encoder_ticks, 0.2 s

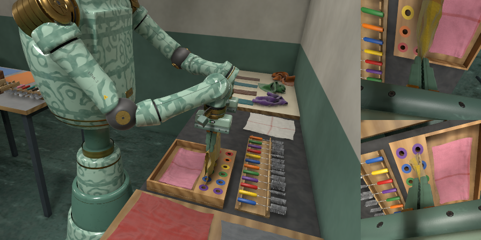R joints 32 -3 -28 80 138 140 71, 457 -75 182, -1 0 -100, -100 9 1, 2. L joints 48 16 -57 78 86 -118 -8, 472 106 178, -1 0 -100, -100 9 1, 2. Torso joints 500. Base. Camera 507 -852 646, -18 88 -43, 97 22 5
2414,2011,1728,2959,3624,3637,2858,2,2596,2231,1394,2938,3023,710,1959,2,500,0,0,2048

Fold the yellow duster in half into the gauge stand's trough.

2402,1999,1748,2944,3623,3598,2868,1,2592,2220,1393,2912,2995,737,1934,1,500,0,0,2048
